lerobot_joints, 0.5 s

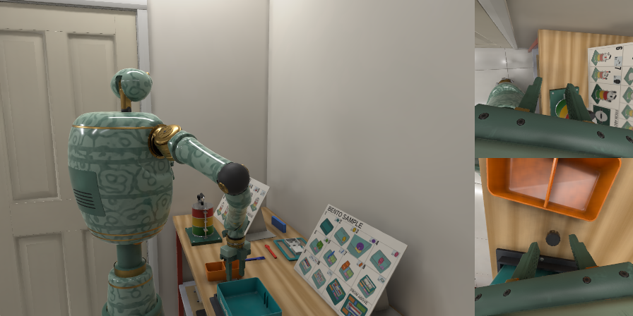R joints -49 75 -7 118 59 -57 157, 149 -425 897, 0 1 -100, 98 -21 0, 50. L joints 27 32 -26 126 87 -142 -43, 425 225 1119, 39 -1 -92, 61 -75 27, 39. Torso joints 507. Base. Camera -785 -1116 1539, 80 58 -17, 59 -81 0
{"right_j1.pos": -48.8, "right_j2.pos": 74.7, "right_j3.pos": -7.2, "right_j4.pos": 118.3, "right_j5.pos": 58.8, "right_j6.pos": -56.6, "right_j7.pos": 157.5, "right_grip.pos": 46, "left_j1.pos": 26.6, "left_j2.pos": 31.9, "left_j3.pos": -25.5, "left_j4.pos": 126.2, "left_j5.pos": 87.3, "left_j6.pos": -141.6, "left_j7.pos": -42.7, "left_grip.pos": 36, "t1.pos": 506.9, "forward.pos": 0.0, "left.pos": 0.0, "turn_left.pos": 0.0}

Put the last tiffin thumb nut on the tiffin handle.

{"right_j1.pos": -42.8, "right_j2.pos": 69.7, "right_j3.pos": -11.8, "right_j4.pos": 114.7, "right_j5.pos": 58.0, "right_j6.pos": -58.1, "right_j7.pos": 154.2, "right_grip.pos": 46, "left_j1.pos": 26.6, "left_j2.pos": 31.9, "left_j3.pos": -25.5, "left_j4.pos": 126.2, "left_j5.pos": 87.2, "left_j6.pos": -141.6, "left_j7.pos": -42.8, "left_grip.pos": 36, "t1.pos": 506.9, "forward.pos": 0.1, "left.pos": 0.0, "turn_left.pos": 0.0}
